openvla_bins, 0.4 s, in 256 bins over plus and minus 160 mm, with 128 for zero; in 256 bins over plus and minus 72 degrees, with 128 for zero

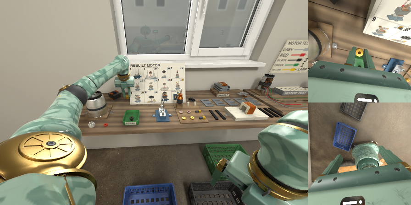R 200 232 256, 1 84 53, 64 41 -65, 110. L -178 -49 728, -2 77 64, 100 -4 8, 22. Base. Head 50 32. Camera 455, 0 -85 -53

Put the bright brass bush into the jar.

128 128 128 128 128 128 255 72 101 95 128 126 126 0 128 128 128 128 128
